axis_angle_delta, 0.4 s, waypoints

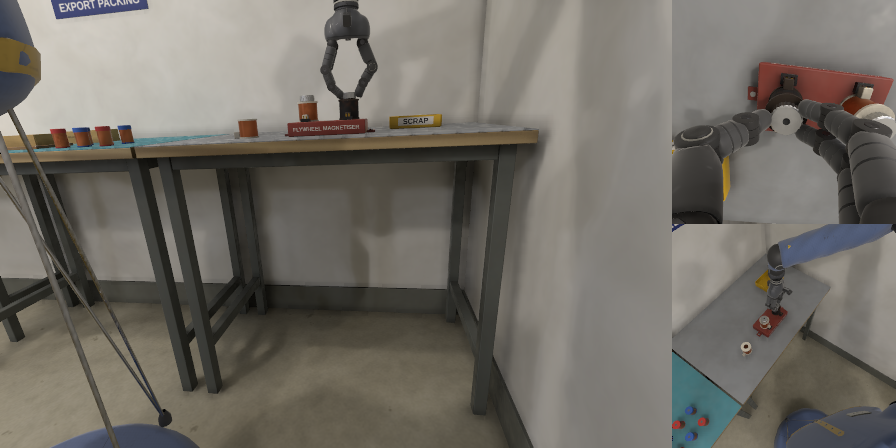R 795 -4 908, 0 0 -100, -62 79 0, 27, tips 0 -25 176, 15 25 178, -15 24 178. Base. Camera 107 -602 845, 68 66 -31, 69 -73 -5

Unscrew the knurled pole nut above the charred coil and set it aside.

position: 0.1 0.1 0.0; rotation: 0.00 0.00 1.00 47.3; gripper: 1.1; thumb: 0.0 1.7 -0.6; index: 0.0 -1.3 -0.4; middle: 0.0 -1.3 -0.4
base: 0.0 0.0 0.0
